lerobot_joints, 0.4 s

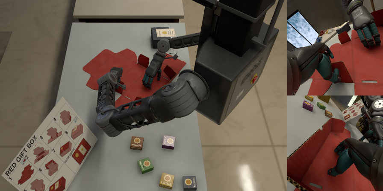R joints 32 39 -61 85 85 -56 -65, 440 -129 17, -5 1 -100, -1 100 1, 68, tips 15 6 125, 21 91 125, 4 87 125, -12 91 122. L joints 46 27 -76 72 89 -23 -42, 573 10 54, 14 -25 -96, -46 84 -28, 27, tips 15 -18 107, 16 -75 108, 6 -44 75, -10 -40 66. Torso joints 450. Base. Camera -321 872 1416, 41 -49 -77, -76 -65 1
{"right_j1.pos": 32.0, "right_j2.pos": 39.1, "right_j3.pos": -61.1, "right_j4.pos": 85.1, "right_j5.pos": 85.3, "right_j6.pos": -56.3, "right_j7.pos": -65.1, "right_grip.pos": 71, "right_thumb_x.pos": 14.9, "right_thumb_y.pos": 5.8, "right_thumb_z.pos": 124.5, "right_index_x.pos": 21.1, "right_index_y.pos": 90.7, "right_index_z.pos": 125.3, "right_middle_x.pos": 4.0, "right_middle_y.pos": 87.0, "right_middle_z.pos": 124.8, "right_ring_x.pos": -12.3, "right_ring_y.pos": 91.3, "right_ring_z.pos": 121.5, "left_j1.pos": 46.2, "left_j2.pos": 27.3, "left_j3.pos": -76.0, "left_j4.pos": 72.0, "left_j5.pos": 89.4, "left_j6.pos": -22.7, "left_j7.pos": -41.9, "left_grip.pos": 28, "left_thumb_x.pos": 15.5, "left_thumb_y.pos": -17.5, "left_thumb_z.pos": 107.1, "left_index_x.pos": 16.3, "left_index_y.pos": -74.8, "left_index_z.pos": 107.7, "left_middle_x.pos": 5.8, "left_middle_y.pos": -44.0, "left_middle_z.pos": 74.6, "left_ring_x.pos": -10.2, "left_ring_y.pos": -40.3, "left_ring_z.pos": 66.2, "t1.pos": 449.6, "forward.pos": 0.0, "left.pos": 0.0, "turn_left.pos": 0.0}

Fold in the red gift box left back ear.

{"right_j1.pos": 31.4, "right_j2.pos": 38.1, "right_j3.pos": -61.9, "right_j4.pos": 82.9, "right_j5.pos": 84.9, "right_j6.pos": -56.1, "right_j7.pos": -65.9, "right_grip.pos": 95, "right_thumb_x.pos": 14.0, "right_thumb_y.pos": -5.8, "right_thumb_z.pos": 123.4, "right_index_x.pos": 20.7, "right_index_y.pos": 90.3, "right_index_z.pos": 125.5, "right_middle_x.pos": 3.0, "right_middle_y.pos": 108.1, "right_middle_z.pos": 125.9, "right_ring_x.pos": -12.3, "right_ring_y.pos": 91.2, "right_ring_z.pos": 121.5, "left_j1.pos": 39.1, "left_j2.pos": 20.4, "left_j3.pos": -67.8, "left_j4.pos": 64.5, "left_j5.pos": 99.8, "left_j6.pos": -21.2, "left_j7.pos": -61.7, "left_grip.pos": 26, "left_thumb_x.pos": 16.6, "left_thumb_y.pos": -19.1, "left_thumb_z.pos": 106.2, "left_index_x.pos": 16.1, "left_index_y.pos": -74.9, "left_index_z.pos": 107.7, "left_middle_x.pos": 5.9, "left_middle_y.pos": -43.3, "left_middle_z.pos": 74.7, "left_ring_x.pos": -10.2, "left_ring_y.pos": -39.9, "left_ring_z.pos": 66.6, "t1.pos": 448.3, "forward.pos": 0.0, "left.pos": 0.0, "turn_left.pos": 0.0}
